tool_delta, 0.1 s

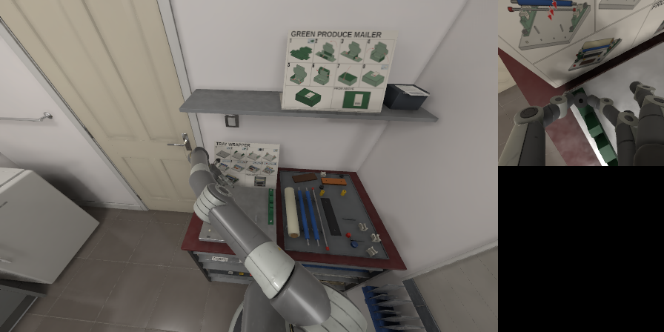R -199 820 689, 21 96 17, 81 -8 -58, 22, tips 0 -24 175, 30 94 176, 0 21 177, -30 95 176. Base. Camera 891, 0 69 72, 100 0 0

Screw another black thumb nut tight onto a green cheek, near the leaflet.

R500500500500500500504t500498500i500500500m500502500r500500500 B500500500
